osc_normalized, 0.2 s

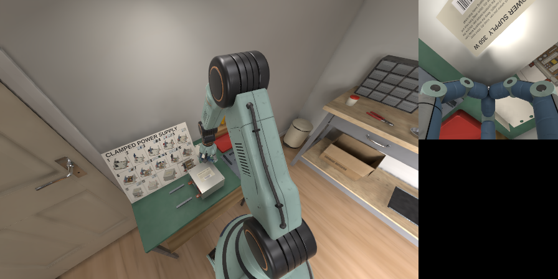R 426 -98 93, -1 0 -100, 96 28 -1, 3, tips 0 -10 132, 9 5 132, -8 5 132. Base. Camera 34 165 769, 56 -39 -73, -57 -82 0

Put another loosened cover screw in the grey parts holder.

[-0.004, -0.005, 0.026, 0.000, 0.000, 0.000, 1.00, 0.000, 0.000, 0.000, 0.000, 0.000, 0.000, 0.000, 0.000, 0.000, 0.000, 0.000, 0.000]
